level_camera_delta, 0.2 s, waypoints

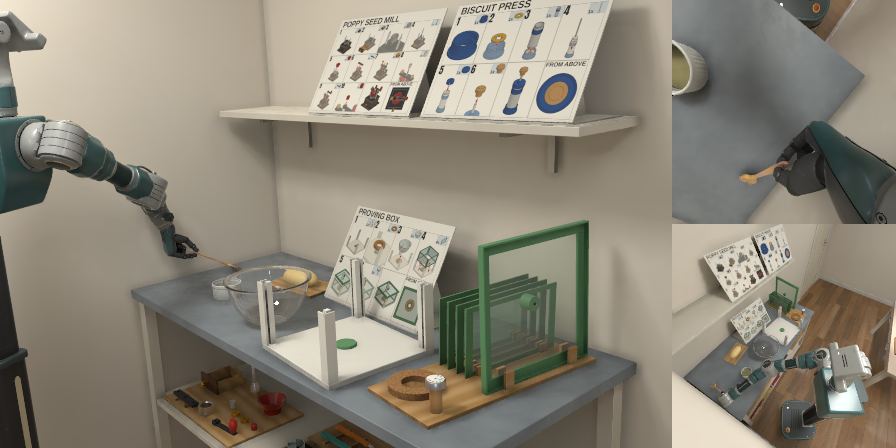R -520 614 2289, 72 49 49, -41 87 -27, 0, tips 15 38 124, 17 54 125, 7 45 63, -10 43 56, -22 41 51. Base. Camera 710, -1 23 97, 100 5 0

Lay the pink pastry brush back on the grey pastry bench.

R495522496501491500501t501509497i501491497m500499500r500499500l501499501 B500500500
